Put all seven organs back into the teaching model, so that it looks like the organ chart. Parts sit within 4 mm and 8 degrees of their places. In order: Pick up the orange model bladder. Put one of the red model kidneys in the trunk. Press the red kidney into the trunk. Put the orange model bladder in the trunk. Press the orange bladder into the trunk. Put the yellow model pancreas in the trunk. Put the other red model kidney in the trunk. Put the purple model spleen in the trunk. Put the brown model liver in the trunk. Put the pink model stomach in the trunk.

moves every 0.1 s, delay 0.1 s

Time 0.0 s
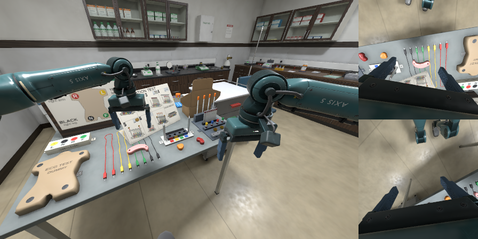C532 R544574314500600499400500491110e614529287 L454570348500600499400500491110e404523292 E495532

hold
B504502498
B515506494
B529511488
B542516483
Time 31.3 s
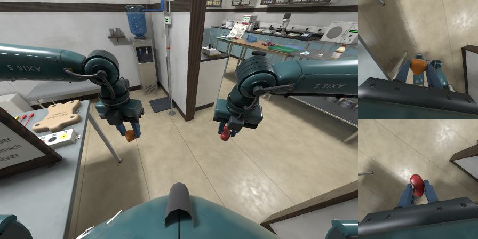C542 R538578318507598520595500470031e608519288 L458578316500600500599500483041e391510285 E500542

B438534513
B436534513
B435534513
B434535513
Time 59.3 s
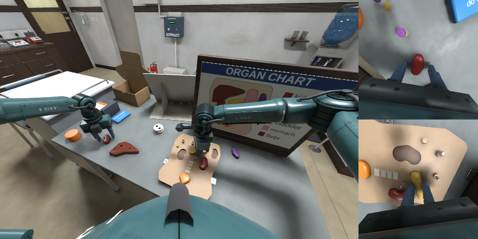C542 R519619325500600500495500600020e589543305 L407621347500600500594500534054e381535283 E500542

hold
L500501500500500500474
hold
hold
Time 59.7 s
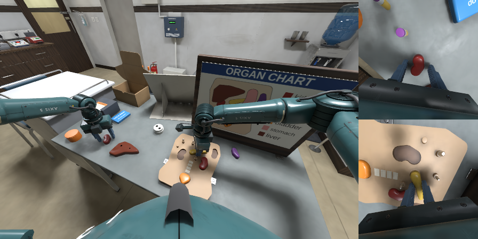C542 R519619325500600500495500600020e589543305 L407622347500600500594500534048e381535283 E500542

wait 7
R500500500
hold
hold
hold
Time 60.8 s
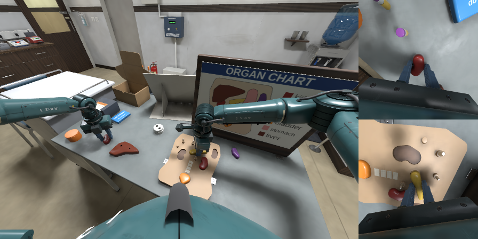C542 R519619325500600500495500600020e589543305 L407622346500600500594500534031e381535283 E500542

R500500500500500500510
R500500500500500500509
hold
hold
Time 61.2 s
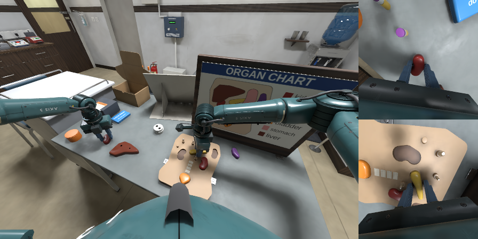C542 R519619325500600500495500600029e589543305 L407622346500600500594500534031e381535283 E500542

R500498500 L500497500
R500493500 L500489500
R500488500 L500481500
R500484500 L500477500
R500482500 L500477500
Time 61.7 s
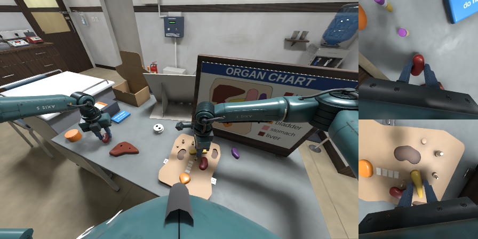C542 R519616325500600500495500600029e589542305 L407618346500600500594500534031e380533282 E500542

R500482500 L501477500
R502483500 L502477499
R505483501 L504477499
R508485500500497500517 L508480498500503501500
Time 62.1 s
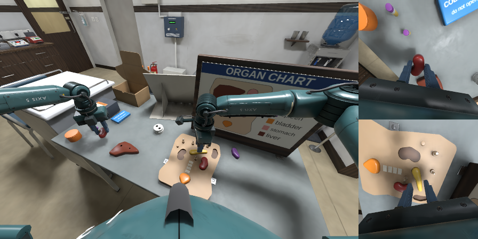C542 R519608325500600500495500600029e590538304 L407608346500600500594500534031e379530280 E500542

R510488500500490499500 L511485498500512501500
R515493500500482499500 L516491496499522500500
R522496500500474499500 L524495495499532500500e504495504
R531499501500467499500 L531498493500539500500e507495508
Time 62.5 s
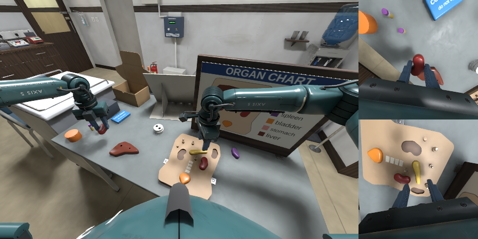C542 R524603325500600500481500598046e594536302 L412601345500600500598500518031e380528280 E500542

R538500501501461498500 L537499491500544500500e508496509
R543501501501457498500 L540501490500546500500e509497510
R544500501501455498500 L541501490500547500500
R543501500501456498500 L541501490500548500500
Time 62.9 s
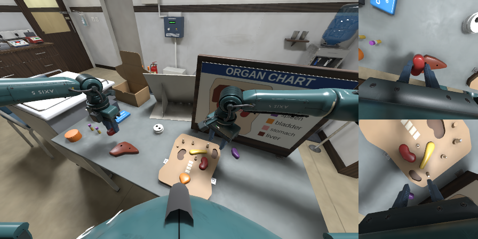C542 R539603326501600502433499574046e606536294 L426601342499600500590501457031e383526284 E500542

R538502500501459499500 L541501490500548500500
R531502501501464499500 L541501490500547500500
R523503501501470499500e512498484 L541502490499547500500
R516504500500477499500 L540502490499547500500e520498517
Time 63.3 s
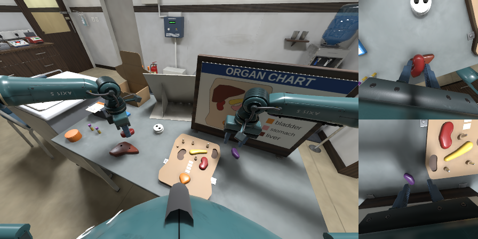C542 R555604326500600505403499524046e617537283 L444601338500600501541501409031e389526290 E500542

R510503500500484499500 L540501490500547499500e522498517
R507503500500490500500 L541500490500547499500e524498517
R506503500500494500500 L541501490500547500500
R506504500500497500500 L541501490500547500500
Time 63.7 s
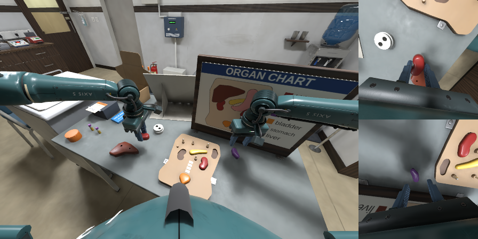C542 R560605326500600505400500498046e619536279 L461602333500600500473500404031e398526297 E500542

R505505500500497500500 L541501490500547500500
R504505500500497500500 L540501491500547500500
R503505501501497500500 L541501490500548500500
R502506500501497500500 L540501491500546500500e531501512
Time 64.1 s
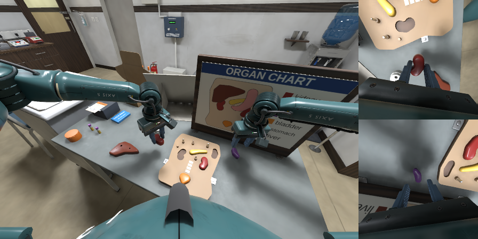C542 R562607326499600505400499493046e620537277 L478602329500600500418500443031e410527304 E500542

R501507500500496500500 L538502490500545500500
R500506500 L532502492500541500500
R500503500500499500500 L523503494500533500500
L516502497500525499500
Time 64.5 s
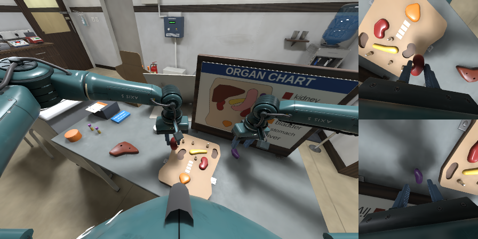C542 R562609326499600506401499488046e621538277 L494603325500600499400500505031e423528309 E500542

L510503498500516499500
L507503499501509500500
L505503499501505500500
L505504499500504500500
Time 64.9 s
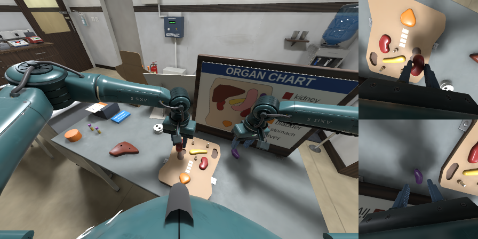C542 R563610326499600506401499488046e621538277 L499604324500600500405500531031e427530310 E500542

L504505499500504500500
L503506499500504500500
L501507499500504500500
L500506500500504500500
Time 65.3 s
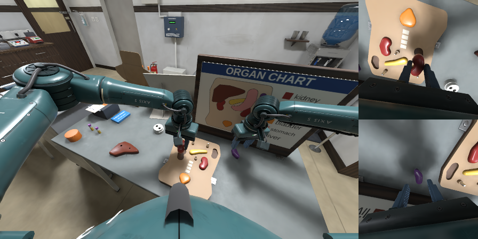C542 R563610326499600506401499488046e621538277 L501606324500600500407500537031e429531311 E500542

L500503500
L500501500
hold
hold
hold
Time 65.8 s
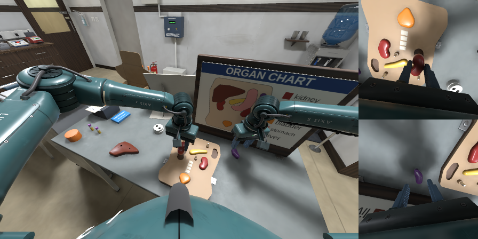C542 R563610326499600506401499488046e621538277 L501608324500600500408500540031e429532311 E500542

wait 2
R499503500500499500500 L500502499
R499506500 L499505499500499500500
R499508500 L499507498
R499507500 L499507499500499500500
R499507499500499499500 L500506499
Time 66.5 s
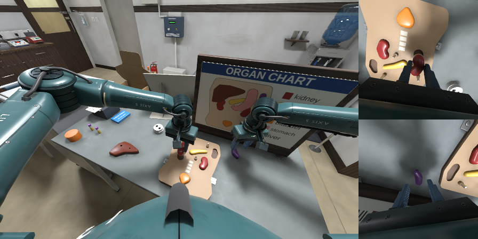C542 R562612326499600506401499487046e620539278 L501609323500600500408500539031e429533311 E500542

R500507499 L500506499
R500507500 L500507500
R499507500 L500507500
R499508500 L500507500
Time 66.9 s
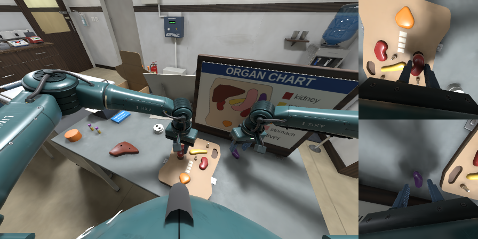C542 R562614326500600506401500487046e620540278 L500612323500600500408500539031e429535311 E500542

R499508500500499500500 L500506500
R500507500 L500506500
R500507500 L500507500
R500507500 L500507500
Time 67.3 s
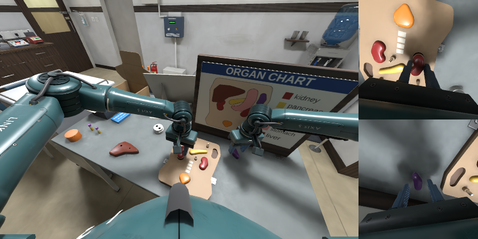C542 R562618326499600506401500486046e619541279 L501615323500600500408500539031e430536311 E500542

R500507500 L500506500
R500507500 L500506500
R500506500 L500506500
R500504500 L500504500
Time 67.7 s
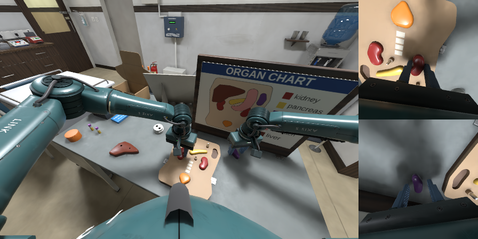C542 R562621326500600506401500486046e619542280 L501618323500600500408500539031e430538311 E500542

hold
L500501500
R500500500500500500475
hold
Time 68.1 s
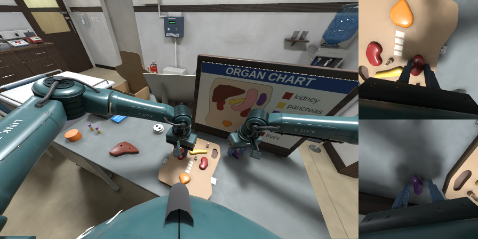C542 R562622326499600506401500486046e619542280 L501618323500600500408500539031e430538311 E500542

hold
hold
hold
hold
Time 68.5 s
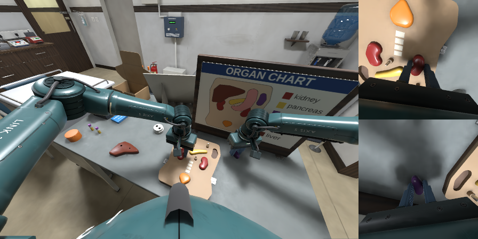C542 R562622326499600506401500486024e619542280 L501618323500600500408500539031e430538311 E500542

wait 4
L500501500500500500510
L500501500500500500509
hold
hold
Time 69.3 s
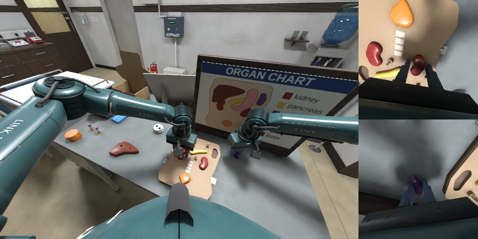C542 R562622326499600506401500486024e619542280 L501618323500600500408500539040e430538311 E500542

R500496500 L500497500
R500489500 L500491500
R500482500 L500484500
R500478500 L500482500e498486499
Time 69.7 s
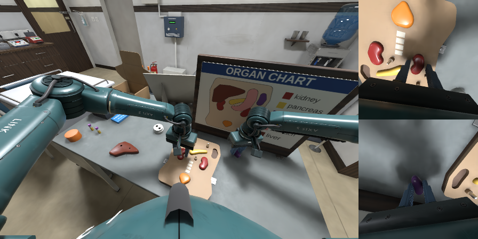C542 R562619326499600506401500486024e619542279 L501616323500600500408500539040e430538311 E500542

R500477500 L500481500
R499476500 L499482500
R498477498 L497482501500500500540
R496477496 L495483501500499500540
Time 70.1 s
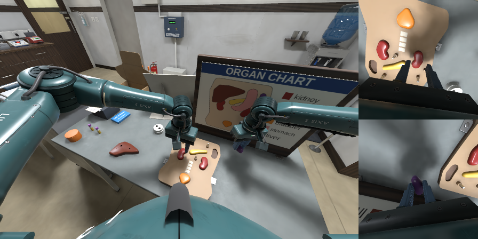C542 R562609326499600506401500486024e620539278 L500608323500600500408500539040e429533311 E500542

R495482496500505500500 L489486501500495500540
R495489496500513501500 L480489502500487500540
R495494495500522501500 L469493504500479500540
R495495494500530500500e498496503 L458497506499473500500
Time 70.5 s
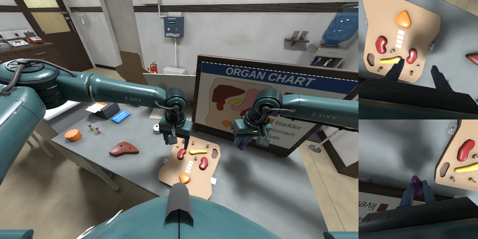C542 R560603324500600506400500498024e620536277 L494603324500600501404500526074e424529309 E500542

R493496493500537500500e495494506 L448501507499468500500
R491498492500543500500 L439501508500463500500
R490500490500546500500 L434501508500460500500
R489500489500547501500 L432500509500459500500e451498468
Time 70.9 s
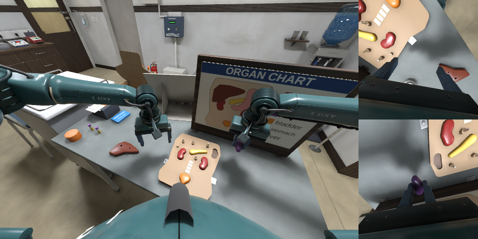C542 R557601321503600505415500552024e619535279 L471602327500600500403500477101e406528302 E500542

R488501489500547501500 L434501509500461500500e459498468
R488501490500547501500 L438501508500463500500
R488502492500548500500 L445502507499466501500
R489501494500547500500e493499509 L456503505499471501500
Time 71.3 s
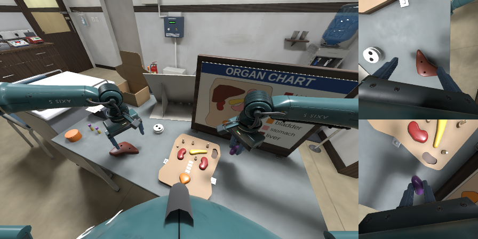C542 R552601316505600502467500595024e617535283 L444603330501600500430501428101e387528288 E500542

R490501496500547501500e491499509 L469504505500477500500
R489501498500547501500e493499508 L480504503500484500500
R488502501500547500500 L489504502500491501500
R489502504500546500500 L493504501500496501500
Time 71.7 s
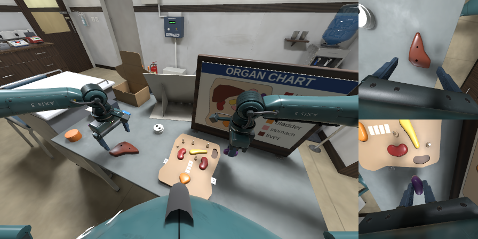C542 R547602315505600498534500594024e613535287 L432604332501600500455500411101e380530281 E500542

R489501507500547500500 L494504501500498500500
R490501509500546501500 L495505500500498500500
R490501511501545500500e492500508 L496506500500498500500
R492502511501544500500e492498507 L498506500500498500500
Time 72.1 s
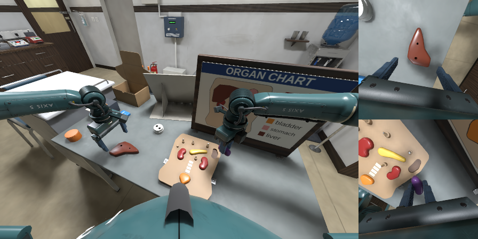C542 R543603318503600495585500552024e610536291 L429607332500600500459500409101e379531280 E500542

R493502509500540500500 L499506501500498500500
R495502507500534501500 L499507500500498500500
R497502505500525500500 L500505500
R498502503500517500500 L500503500
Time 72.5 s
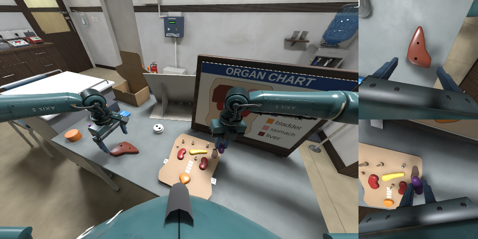C542 R540604321500600494600500500024e607536293 L429609332500600500461500408101e379532280 E500542

R497503503501512500500
R497504504501511500500
R498505504500510500500
R498506503500510500500
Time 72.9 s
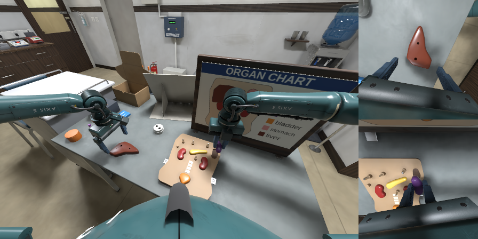C542 R539605323499600495598500481024e606537294 L429610332500600500461500408101e379532280 E500542

R499506501500510500500
R500506500500510500500
R500505500500508500500
R500503501
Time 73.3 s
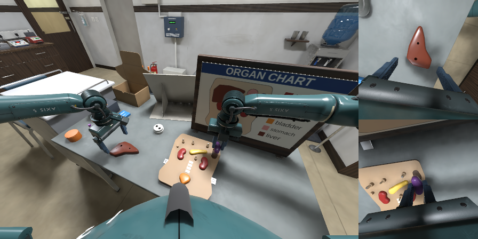C542 R538608323498600495595500467024e606538294 L429610332500600500461500408101e379532280 E500542

hold
R500500500
hold
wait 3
R500503500500503500500 L500504499
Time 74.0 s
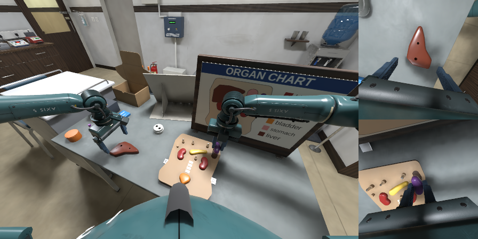C542 R538608324498600495594500466024e606539294 L429610332500600500461500408101e379532280 E500542

R500505500500506500500 L500507499
R500507500500507501500 L501509499
R500507500500507501500 L501510499
R500507500500505500500 L501510498500499500500
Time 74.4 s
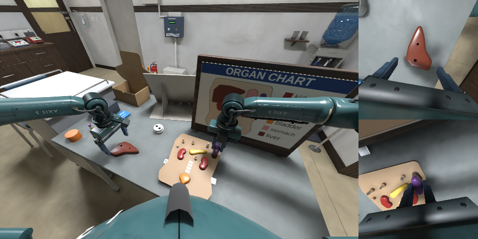C542 R538610324497600495591500458024e606540294 L429612332500600500461500408101e379533281 E500542

R500506500 L500509499
R499506500 L500509499
R500507500 L500509499
R500507500 L500508499
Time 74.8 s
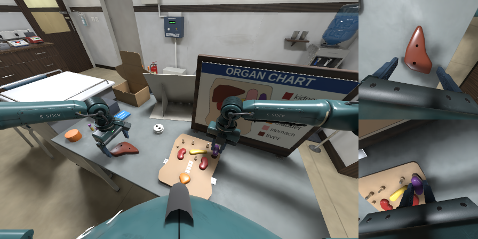C542 R538613324497600495590500456024e606541294 L429616331500600500462500407101e380535281 E500542

R500506500 L500507500
R500506500 L500507500
R500507500e499499501 L500507500
R500507500 L500507500
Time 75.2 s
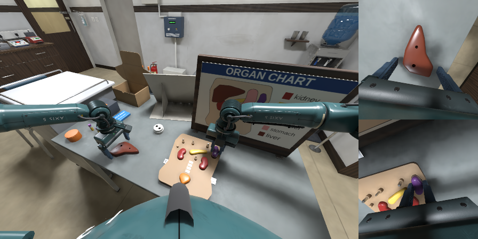C542 R538616324497600495590500456024e605543294 L429620331500600500462500407101e380536282 E500542

R500506500 L500507500501500500475
R500507500
R500508500
hold
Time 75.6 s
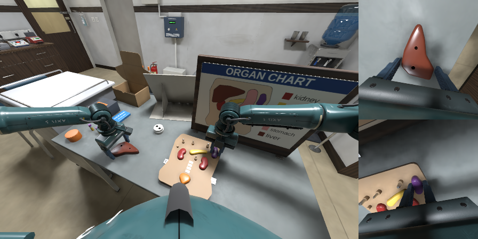C542 R538618324497600495590500456024e605543295 L429622331500600501462501407085e380537282 E500542

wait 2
R501500501
R501497500
R500497499
R499498497
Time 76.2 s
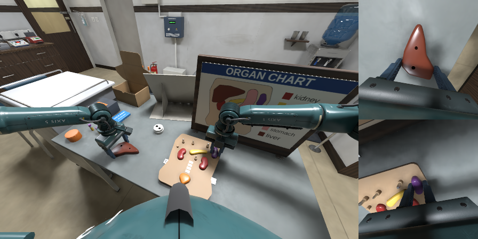C542 R538618323497600495590500456024e605543295 L429622331500600501462501407081e380537282 E500542

R499500497
R499502498
R500503499
R500504499
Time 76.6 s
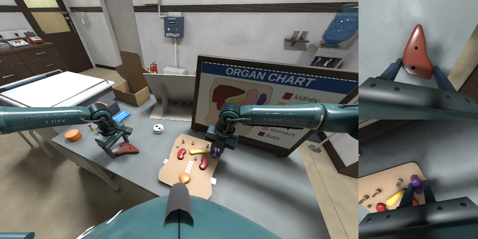C542 R538618323497600495590500456024e605543294 L429622331500600501462501407081e380537282 E500542

R499504499
R499504499
hold
hold
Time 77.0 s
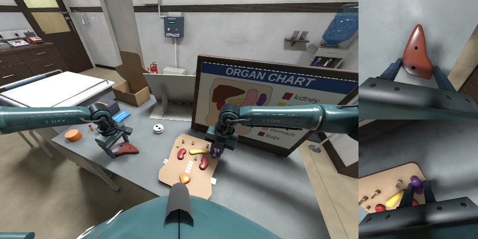C542 R538619323497600495590500456024e605543295 L429622331500600501462501407081e380537282 E500542

hold
R500500500500500500500
hold
L500500500
hold
R500500500500500500510
R500500500500500500509
hold
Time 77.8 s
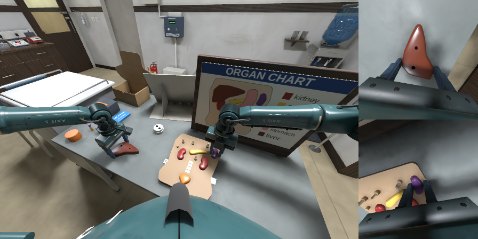C542 R538619323498600495590500455032e605543295 L429622331500600501462501407081e380537282 E500542

hold
R500498500 L500497500
R499494499 L500491500
R499489499 L500484500
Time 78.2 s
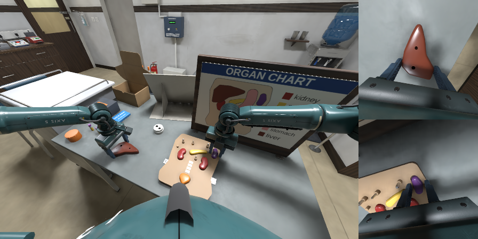C542 R538618323498600495590500456033e605543295 L429621331500600500462500407081e380537282 E500542

R500486499 L500479500499500500500
R500485500 L500477500
R500484500 L501477500
R501484499 L502478500
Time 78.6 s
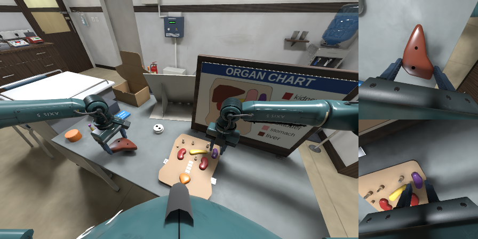C542 R538612323498600495590500456033e606541294 L429612331500600500462500408081e379534281 E500542

R501484499 L503478500
R502485499500500500540 L507479500
R504485497499501500540 L515482501
R507483496500502500540 L524487501500499500500
